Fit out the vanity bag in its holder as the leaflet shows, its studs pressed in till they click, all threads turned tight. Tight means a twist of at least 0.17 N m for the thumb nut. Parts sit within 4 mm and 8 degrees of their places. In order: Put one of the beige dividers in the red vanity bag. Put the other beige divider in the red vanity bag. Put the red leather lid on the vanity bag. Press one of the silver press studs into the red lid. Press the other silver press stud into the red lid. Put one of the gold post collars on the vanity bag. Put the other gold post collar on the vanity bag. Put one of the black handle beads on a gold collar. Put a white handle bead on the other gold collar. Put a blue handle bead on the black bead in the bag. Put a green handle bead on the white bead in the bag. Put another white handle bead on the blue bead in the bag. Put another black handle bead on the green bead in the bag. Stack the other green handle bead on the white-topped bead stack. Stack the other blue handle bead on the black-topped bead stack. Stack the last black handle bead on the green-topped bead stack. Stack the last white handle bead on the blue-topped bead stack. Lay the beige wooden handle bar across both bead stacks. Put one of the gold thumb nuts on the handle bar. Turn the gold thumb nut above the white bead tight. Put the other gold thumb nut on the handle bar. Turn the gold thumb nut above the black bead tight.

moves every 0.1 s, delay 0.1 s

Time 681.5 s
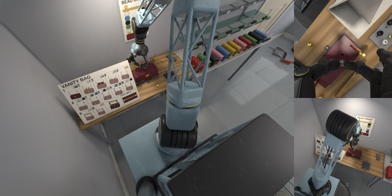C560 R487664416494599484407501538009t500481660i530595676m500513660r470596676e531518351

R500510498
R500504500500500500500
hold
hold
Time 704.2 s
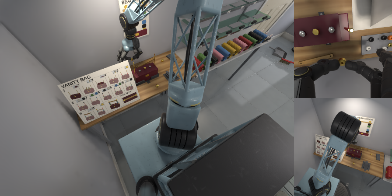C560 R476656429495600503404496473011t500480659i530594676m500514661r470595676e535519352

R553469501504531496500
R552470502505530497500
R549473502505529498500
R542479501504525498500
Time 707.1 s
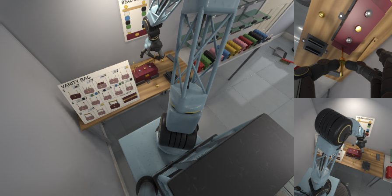C560 R515660430508599515414500551011t500480659i530594676m500515661r470595676e535513342

R500529500
R500522499
R500511499
R500503500
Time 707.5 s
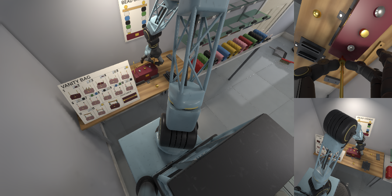C560 R515671430508599515414500551011t500480659i530594676m500515661r470595676e534516348

hold
R500500500
Rt500512493m500481489
R500499500t500504498m500493497
Rt500499500m500500501
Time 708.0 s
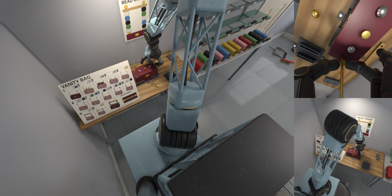C560 R515671430508599515414500551011t500480659i530594676m500515661r470595676e534516348

R500498500m500501500
Rt500499500
R500498500t500498500m500502499
R500497500t500496500i500514492m500506500r500514492
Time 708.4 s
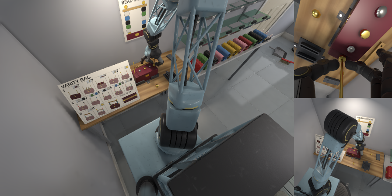C560 R515670430508599515414500551013t500479658i530594676m500515661r470595676e534516348

R500491499t500493500i500520489m500509500r500519489
R499486498500499500500i500520488m500509500r500520488
R496484494499497500500t500496499i500514491r500517488
R492487490498495499500i500512491m500502499r500512491
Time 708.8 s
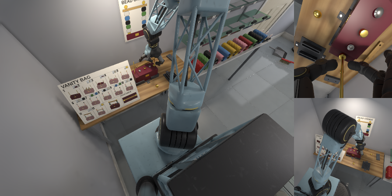C560 R515666430508598515413500550027t500474658i530613666m500524661r470614666e535514344

R486490488498491499500i500509493r500508493
R478493489497487499500i500506495
R467497493495481499500r500502498
R456500499493474499500
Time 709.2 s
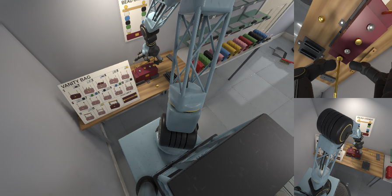C560 R508662425508599513407503536029t500472657i530623658m500525660r470623658e534512342

R449502503492469500500i500501499
R446503505492467500500e501518530
R444504505493466501500
R443504505493465502500
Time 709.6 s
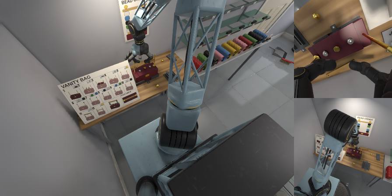C560 R486663426505600505401505491029t500472657i530624657m500525660r470624657e533519353

R443504502494465503500
R444506499495466503500
R445508493497467503500
R445510487499469504500
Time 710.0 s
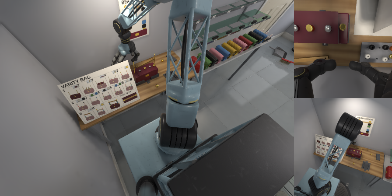C560 R462665426501600498418500443029t500472657i530624657m500525660r470624657e529529366

R447512480501470504500
R448514474502470504500e486515515
R448517471502470505500e484515515
R449518471502471505500e481515514
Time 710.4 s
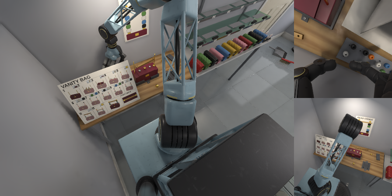C560 R440671417497600498451497413029t500472657i530625657m500525660r470624657e523535373

R453518474503474504500e479515512
R458517478503477503500
R468515486502483503500
R477513492501488502500
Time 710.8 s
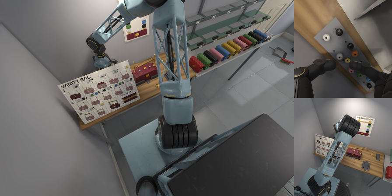C560 R420678407493600500486499401029t500472657i530625657m500525660r470624657e513542378

R485511496501492502500
R490509498501495501500
R494509499500497501500
R495510499500498501500
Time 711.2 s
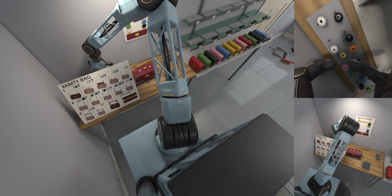C560 R415682406492600500496500400029t500472657i530625657m500525660r470624657e510545380

R497511500
R499510500500499500500
R500507500
hold
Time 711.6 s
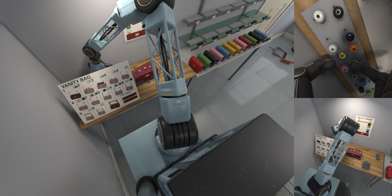C560 R413687406491600500499500400029t500472657i530625657m500525660r470624657e508549382

hold
hold
R500508501
R500517501500501500500
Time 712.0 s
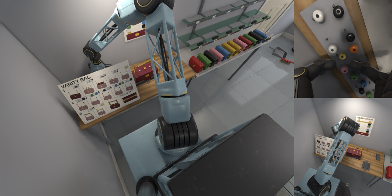C560 R413688406491600500499500400029t500472657i530625657m500525660r470624657e508549382

R500520500
R500515500
R500508500
hold
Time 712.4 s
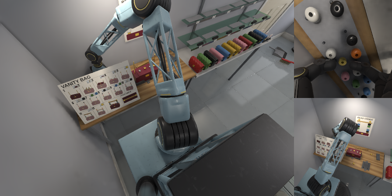C560 R413695406491600500498500400029t500472657i530625657m500525660r470624657e506552384

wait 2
Rt500502500m500499500
Rt500505500m500495500
hold
Rm500495500
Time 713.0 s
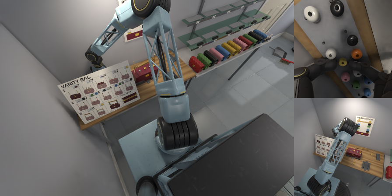C560 R413695406491600500498500400022t500476657i530625657m500521660r470624657e506552384

Rt500503500m500495500
Rt500503500m500495500
Rt500503500m500495500
Rt500504500m500495500
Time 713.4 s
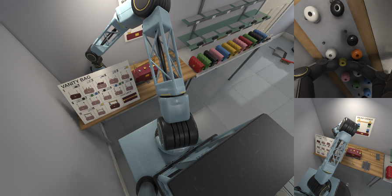C560 R413695406491600500498500400014t500479658i530625657m500516660r470624657e506552384

Rt500504500m500495500
Rt500502499i500499501m500496498
Rt500507495i500494505m500487492r500495505
Rt500512492i500493506m500480486r500493506
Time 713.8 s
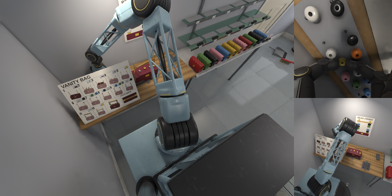C560 R413695406491600500498500400012t500480658i530624657m500515661r470624657e506552384

R501499500t500514491i500492506m500478485r500493506
R501493500t500515491i500492506m500476485r500492506
R500487500i500492506r500492506
R500485499500501500500t500516491i500492505r500492506
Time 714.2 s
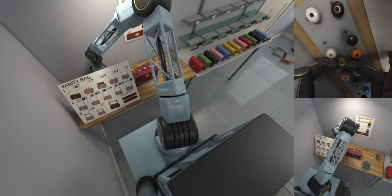C560 R413692406491600500498500400012t500479658i530613666m500514660r470614665e507551383

R502485499500503499500i500492505r500492505
R504485498500505499500i500492505r500492505
R505483498499507500500t500516490i500492505m500477486r500492505
R507478499498513499500i500492505r500492504
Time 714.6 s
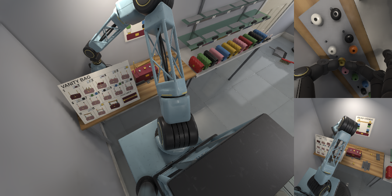C560 R414687405492600500493500400011t500479659i530605671m500514660r470606671e508547381

R510472500497519498500i500492504
R513465502496527497500
R515461505494533497500r500496502e511479482
R516461505494536496500i500497501r500496502e510479481
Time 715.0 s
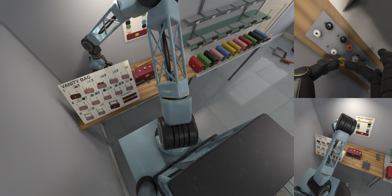C560 R420672406494600497456495411011t500479659i530596676m500513660r470599675e512537373

R517463502495536496500
R519464498496536496500
R521465496497536496500
R522466495498537495500
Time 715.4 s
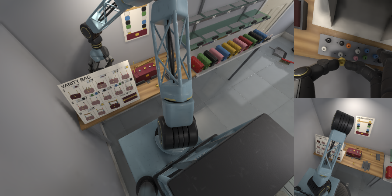C560 R426658406496600494420493441011t500479659i530594676m500513660r470595676e514529365

R521466494498537495500
R521467493498536495500
R522467494498536496500
R521468494498536496500
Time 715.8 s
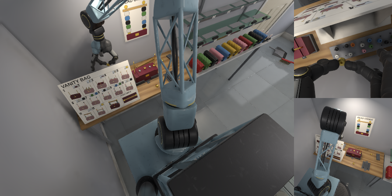C560 R437643403499600492400499497011t500479659i530594676m500513660r470595676e516516346

R521469494498536495500
R520474495499536495500
R519479495499536495500
R518485497499537496500
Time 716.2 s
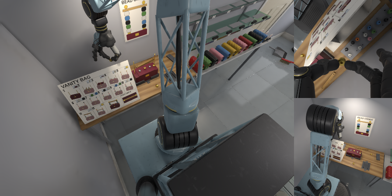C560 R445631401500600491413505549011t500479659i530594676m500513660r470595676e518510334

R517492500500537497500
R515497502500536497500
R514498503500536496500t500517489m500478487r500499500e502497494
R513499505500536496500
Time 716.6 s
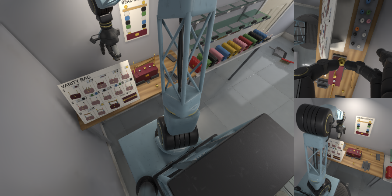C560 R451629401500600491445508583011t500479659i530594676m500513660r470595676e518508329

R513500506500536497500
R513501505500536497500
R513501504500536497500
R513501504500537497500
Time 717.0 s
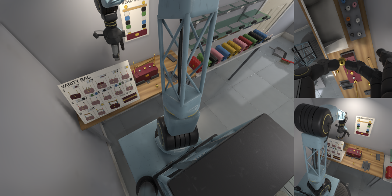C560 R456629403500600491495509599011t500480659i530594676m500514661r470594676e518507327

R513502504500537497500
R513502504500536497500
R513502504500536498500
R514502504501537498500
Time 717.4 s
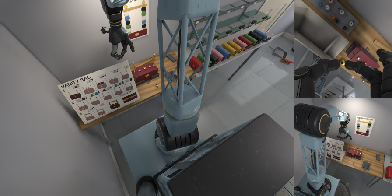C560 R463630405498600491553509584011t500480659i530594676m500514661r470594676e518506325

R514503504500537497500
R513503503499536497500
R513503504499536497500
R514502503500536497500
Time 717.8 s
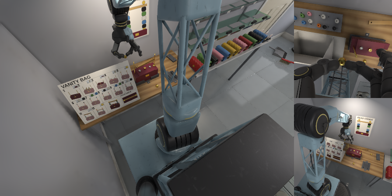C560 R468631406497600491586507551011t500480659i530594676m500514661r470594676e517506324

R514502503500537497500
R514503503500537498500
R513504503499536498500
R513505503499535498500e503500501
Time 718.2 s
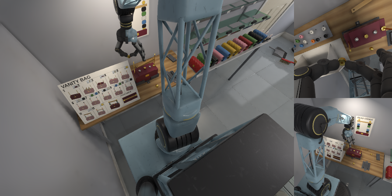C560 R473633408496600492600504499011t500480659i530594676m500514661r470594676e517505322

R512507503499534497500
R511510502499528498500
R507512501500519499500
R504508501500510499500
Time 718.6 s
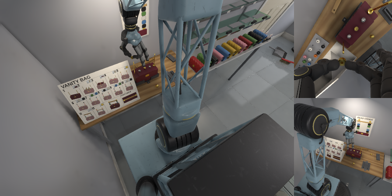C560 R478637409495600493589501454011t500480659i530594676m500514661r470594676e517505323

hold
hold
hold
R501507500500501500500
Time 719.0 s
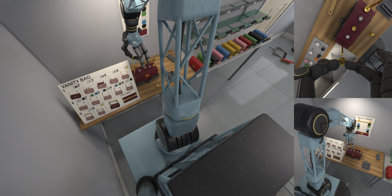C560 R479637409496600493587500451011t500480659i530594676m500514661r470594676e517506324

R501513500500503500500
R501511500
hold
hold
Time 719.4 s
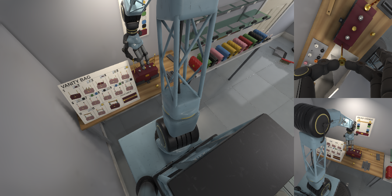C560 R479641409496600493586500449011t500480659i530594676m500514661r470594676e516506325

hold
R499503501
R499506501
R499508501
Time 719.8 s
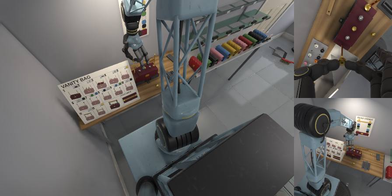C560 R479642409496600493586500449011t500480659i530594676m500514661r470594676e516506326

R500507501
R500506500
R500506500
hold
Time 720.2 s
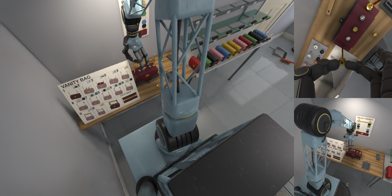C560 R479645409496600493586500449011t500480659i530594676m500514661r470594676e515507327

hold
hold
R500512500
R500524500
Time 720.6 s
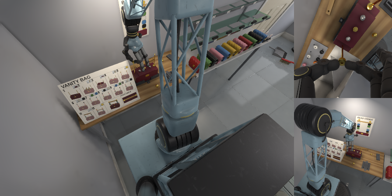C560 R479646409496600493586500449011t500480659i530594676m500514661r470594676e515507328

R500532500
R500533500
R500534499
R500534500
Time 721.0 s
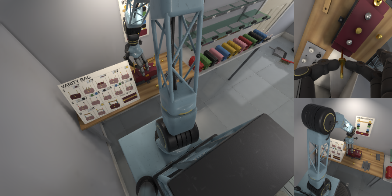C560 R479659409496600493586500449011t500480659i530594676m500514661r470594676e513511335

R500528500
R500521499
R500511499
hold
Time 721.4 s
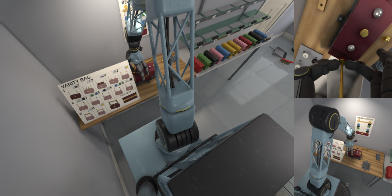C560 R479670409496600493586500449011t500480659i530594676m500514661r470594676e510515343

hold
hold
R500500500
Rt500512492m500482490
Rt500504497m500494497
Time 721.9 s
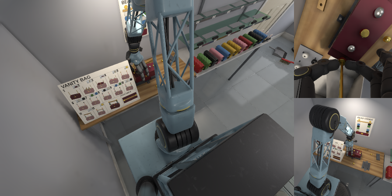C560 R479671409496600493586500449011t500480659i530594676m500514661r470594676e509515343

R500499500t500499500m500500501
R500498500m500501500
Rt500498500
R500498500i500502499m500502499r500502499
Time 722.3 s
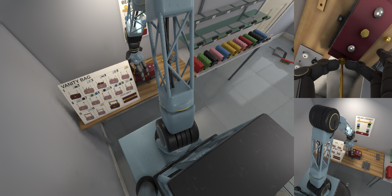C560 R479670409496600493586500449012t500479659i530594676m500515662r470594676e510515342

R500497500t500496500i500515492m500506499r500515492
R500494500t500494499i500520489m500509499r500520489
R500491500t500494499i500520488m500509499r500518490
R500493500t500496500i500517488r500515490
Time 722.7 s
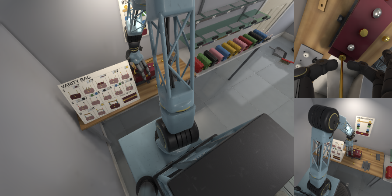C560 R479668409496600493586500449025t500474658i530612667m500522660r470612667e510514341

Ri500511491r500511491
Ri500507494r500508493
Ri500504497r500505495
hold
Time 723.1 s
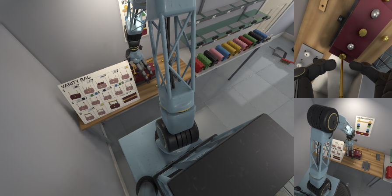C560 R479667409496600493586500449030t500472658i530624658m500525660r470623658e510514340

hold
Rm500500501
Rt500493507m500507507r500501500
Rt500476517m500527517
Rt500454520m500550519
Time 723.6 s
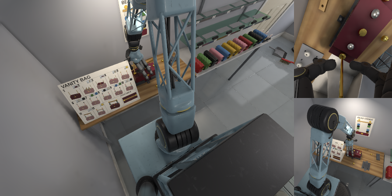C560 R479667409496600493586500449037t500469662i530625657m500529664r470625656e510514340

Rt500445511m500556510
Rt500461503
Rt500476497m500519497
Rt500488497
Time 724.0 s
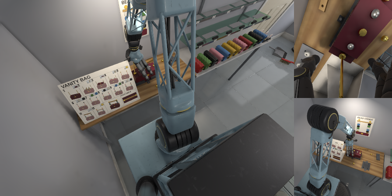C560 R479667409496600493586500449142t500419679i530625657m500584679r470625657e510514340

hold
Rt500499499m500498500
R500498500500500501500t500505500m500494500
R499496499t500509500m500491500
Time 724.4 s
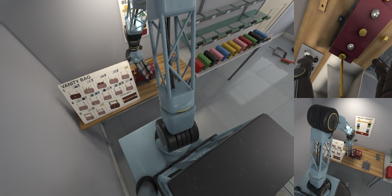C560 R479667409496600493586500449152t500409676i530625657m500589678r470625657e510514340

R499493499499499501500t500510500m500490500
R498492499499499501500t500510500m500490500
R498490499t500509500m500490500
R497488497500499502500t500507500m500490500
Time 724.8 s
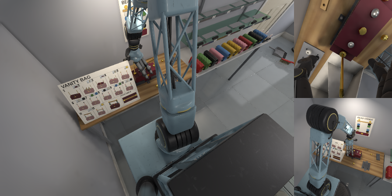C560 R478664409494599492586501449132t500421677i530625657m500576678r470625657e511512338

R495487496t500506499m500489499e508495492
R494486496500498502500t500506499m500489500
R492485497500498502500t500507499m500489500
R491484497500498502500t500508499m500489500
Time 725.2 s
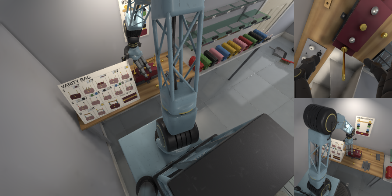C560 R476658407492599492587503451111t500428676i530625657m500563678r470625657e514510334

R491485497500498502500t500508500m500488500
R491486498500498502500t500508500m500488500
R490487499500498502500t500509500m500488500
R490487500500498502500t500509500m500488500
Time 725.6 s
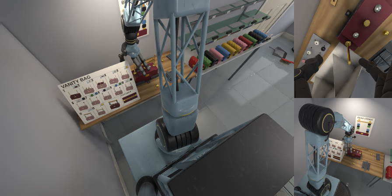C560 R472652406489599492588506454089t500437676i530625657m500549678r470625657e515509331

R491488501500498502500t500510500m500488500
R492489502500497502500t500510500m500488500
R492491504500497502500t500509500m500488500
R493492504501498502500t500510500m500495500
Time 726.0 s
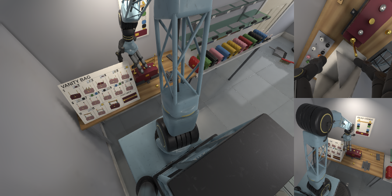C560 R468647407487599492590508457065t500447676i530625657m500535678r470625657e515508329

R493494504501498502500t500511500m500495500
R493494505501498502500t500512500m500497500
R494495506501498502500t500512500
R494496508501497502500t500512500m500498500
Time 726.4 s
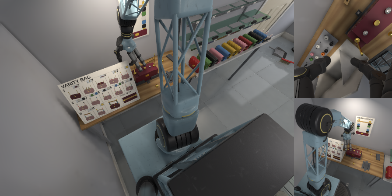C560 R465645409485599493591511460047t500459676i530625657m500529678r470625657e515508329

R489497514502496503500t500502500m500495499
R484500520503495504500t500508497i500497502m500484495r500497503
R478505520503495504500t500502500i500500499m500501500r500499500
R473511514504496504500i500501499m500501500
